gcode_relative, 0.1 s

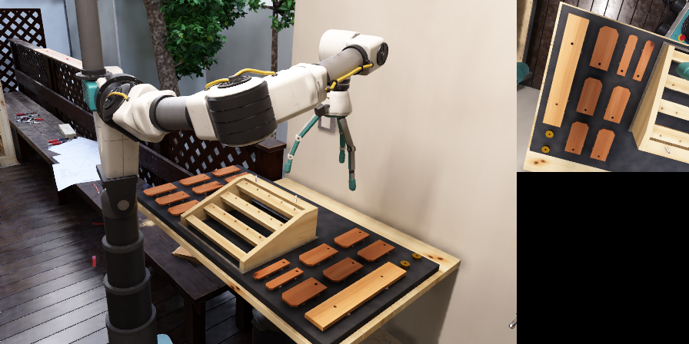R 436 -417 367, 0 0 -100, 0 100 0, 175, tips 0 -96 200, 83 48 200, -83 48 200. Base. Camera -171 -1181 764, 44 81 -39, 88 -46 3

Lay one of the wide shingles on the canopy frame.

G91 G1 X0.2 Y0.6 Z0.1
M100 (base) -11.0 28.8 -1.9
